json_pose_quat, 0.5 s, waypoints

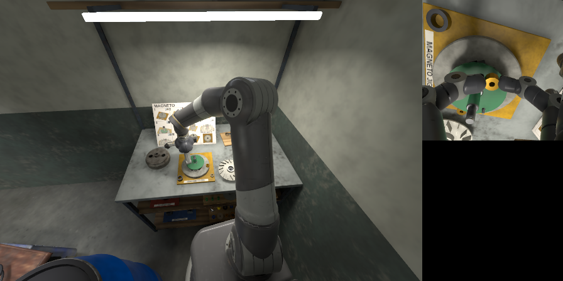R 562 143 84, 0 0 -100, 100 5 0, 15, tips 0 -21 157, 30 96 176, 0 17 160, -30 95 176. Camera 20 136 752, 69 -18 -71, -25 -97 0
{"arm": {"position": [0.562, 0.143, 0.084], "rotation": [0.001, 0.689, 0.725, 0.002], "gripper": 0.015, "thumb": [0.000, -0.021, 0.157], "index": [0.030, 0.096, 0.176], "middle": [0.000, 0.017, 0.160], "ring": [-0.030, 0.095, 0.176]}}

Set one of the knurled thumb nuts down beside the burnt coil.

{"arm": {"position": [0.532, 0.178, 0.050], "rotation": [-0.002, 0.638, 0.770, 0.000], "gripper": 0.000, "thumb": [0.000, -0.013, 0.154], "middle": [0.000, 0.004, 0.153], "ring": [-0.030, 0.095, 0.177]}}
